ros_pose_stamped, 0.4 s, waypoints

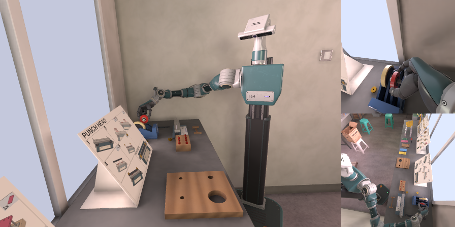R 306 -660 130, 60 37 -71, 52 -85 0, 34, tips 16 13 124, 16 77 125, 6 45 62, -10 43 56, -22 41 51. Base. Camera 1159 116 432, -81 -53 -25, -53 84 -6
pose: {position: {x: 0.3056, y: -0.6600, z: 0.1296}, orientation: {x: -0.890, y: -0.249, z: -0.367, w: 0.105}}
gripper: {position: 0.0335}
thumb: {thumb_x: 0.0157, thumb_y: 0.0128, thumb_z: 0.1245}
index: {index_x: 0.0155, index_y: 0.0772, index_z: 0.1255}
middle: {middle_x: 0.0065, middle_y: 0.0454, middle_z: 0.0625}
ring: {ring_x: -0.0103, ring_y: 0.0428, ring_z: 0.0562}
little: {little_x: -0.0218, little_y: 0.0413, little_z: 0.0513}
base: {forward: 0.0000, left: 0.0000, turn_left: 0.000}

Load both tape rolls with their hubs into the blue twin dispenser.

pose: {position: {x: 0.3059, y: -0.6604, z: 0.0914}, orientation: {x: -0.891, y: -0.248, z: -0.366, w: 0.104}}
gripper: {position: 0.0185}
thumb: {thumb_x: 0.0171, thumb_y: 0.0310, thumb_z: 0.1223}
index: {index_x: 0.0171, index_y: 0.0591, index_z: 0.1219}
middle: {middle_x: 0.0065, middle_y: 0.0455, middle_z: 0.0624}
ring: {ring_x: -0.0104, ring_y: 0.0431, ring_z: 0.0560}
little: {little_x: -0.0211, little_y: 0.0405, little_z: 0.0520}
base: {forward: -0.0002, left: -0.0001, turn_left: 0.000}
